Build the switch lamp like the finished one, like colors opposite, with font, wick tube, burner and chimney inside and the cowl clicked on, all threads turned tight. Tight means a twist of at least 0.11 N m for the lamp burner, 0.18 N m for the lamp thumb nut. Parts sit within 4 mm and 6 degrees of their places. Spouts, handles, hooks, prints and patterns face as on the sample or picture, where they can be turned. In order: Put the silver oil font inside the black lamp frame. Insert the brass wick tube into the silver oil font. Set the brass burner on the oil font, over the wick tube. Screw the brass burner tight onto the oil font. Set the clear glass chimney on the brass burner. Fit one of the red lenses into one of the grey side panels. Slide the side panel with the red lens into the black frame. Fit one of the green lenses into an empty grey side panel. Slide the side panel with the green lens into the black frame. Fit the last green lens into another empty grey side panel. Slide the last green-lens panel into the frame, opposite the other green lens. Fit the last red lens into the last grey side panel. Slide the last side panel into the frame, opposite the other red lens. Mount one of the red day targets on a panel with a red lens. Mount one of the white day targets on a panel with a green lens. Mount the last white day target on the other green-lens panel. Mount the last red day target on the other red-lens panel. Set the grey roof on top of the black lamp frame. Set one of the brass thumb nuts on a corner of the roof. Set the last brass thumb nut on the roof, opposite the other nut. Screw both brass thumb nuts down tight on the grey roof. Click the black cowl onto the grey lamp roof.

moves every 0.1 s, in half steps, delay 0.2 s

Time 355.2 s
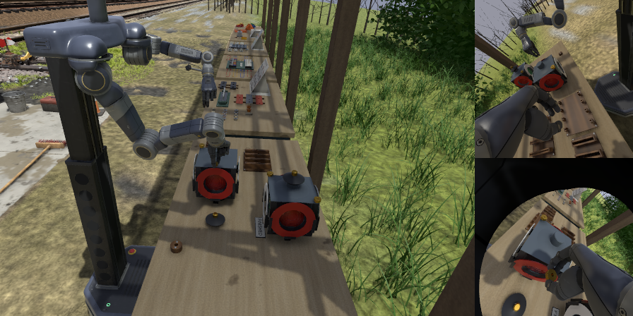C529 R488651509500600500511500599017t515530624i524562626m506562625r490542556l478542551e424633505 L467636637500600500486500599015t515468624i524438626m507438625r490460566l478461560e393569671

R540480525500462498500e559466465
R540480525500462498500e560458477
R540480525502462498500e560450485
R538486525502464500500
R536494521500468500500
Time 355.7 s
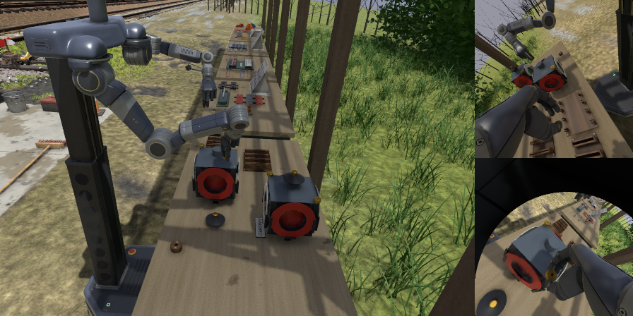C529 R499647516500600500476500597017t515530624i524562626m506562625r490542556l478542551e438625494 L467636636500600500486500599015t515468624i524438626m507438625r490460566l478461560e393569671

R528512517500474498500
R516532510500482498500
R506542504
R500540500502498498500t502524492i497486495r500501500
R496528498
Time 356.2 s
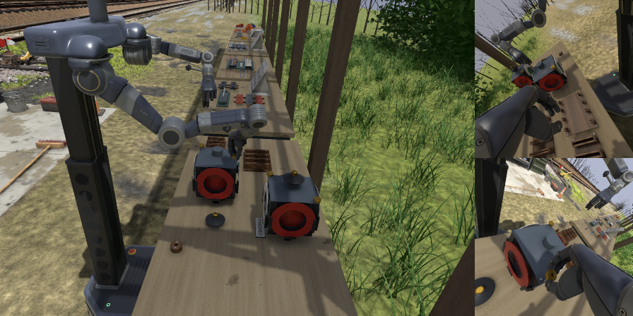C529 R507650521500600500453500588017t515530624i524562626m506562625r490542556l478542551e449614494 L467636636500600500486500599015t515468624i524438626m507438625r490460566l478461560e392569671

R496512498500500500500
hold
hold
hold
hold
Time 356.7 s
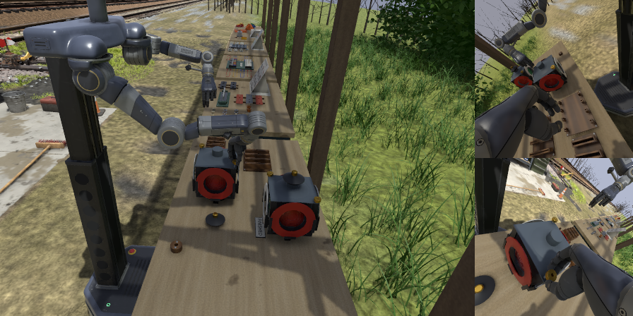C529 R507656521500600500453500588017t514530624i523562625m506562625r490543556l478542551e449615494 L467636636500600500486500599015t515468624i524438626m507438625r490460566l478461560e392569671

hold
R496498496
hold
R496498498
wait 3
R498496500500498498500
R500494504502494498500e506492492
R502490508502492496500e510488484
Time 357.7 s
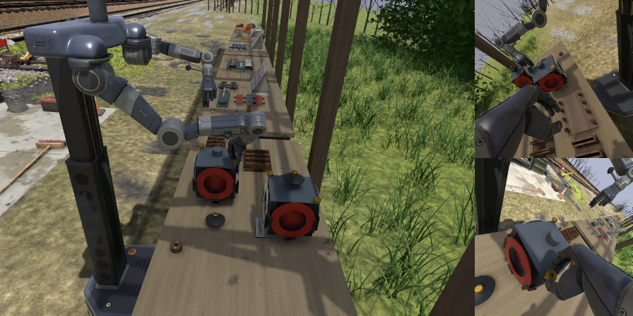C529 R507655521500600500453500588017t514530624i523562625m506562625r490543556l478542551e449615494 L467636636500600500486500599015t515468624i524438626m507438625r490460566l478461560e392569671

R502490508502490496500e512486482
R502488508502488496500e514482480
R500490508502488496500e514480476
R498494506502488498500e515476472
R496498502500488500500e517474472
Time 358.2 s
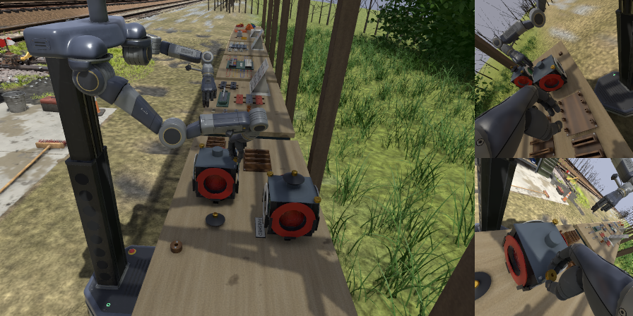C529 R508653524503600501446500584017t514530624i523562625m506562625r490543556l478542551e451612490 L467636636500600500486500599015t515468624i524438626m507438625r490460566l478461560e392569671

R494500496500490500500e517476472
R492502492500492502500e513476472
R492504488500494502500e515476474
R492504486500496504500e510476478
R494506486500498504500e510478484
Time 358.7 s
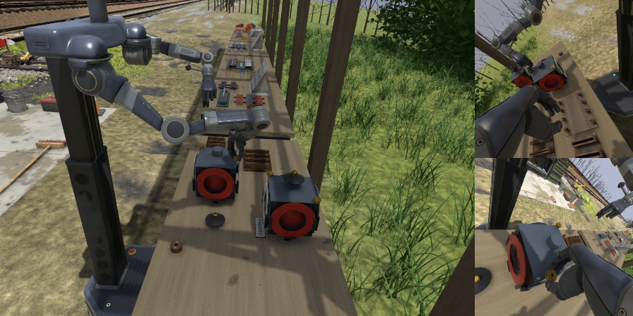C529 R508653524503600502437501578017t514530624i523562625m506562625r490543556l478542551e454607482 L467636636500600500486500599015t515468624i524438626m507438625r490460566l478461560e392569671

R494504486498498502500e508484488
R494502490e504490494
R496500494e504492498
hold
hold
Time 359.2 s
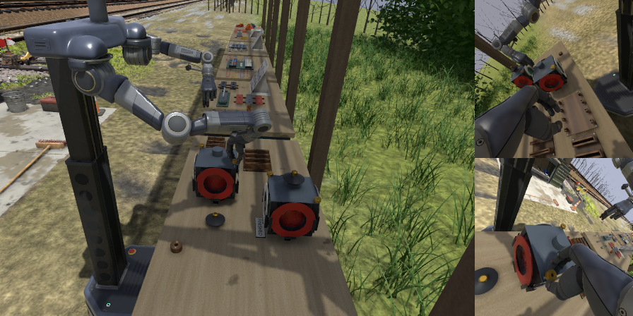C529 R507655521500600500435500576017t514530624i523562625m506562625r490543556l478542551e456603477 L467636636500600500486500599015t515468624i524438626m507438625r490460566l478461560e392569671

hold
R496500498
R496504498
R498508498
R498510498
R498510498
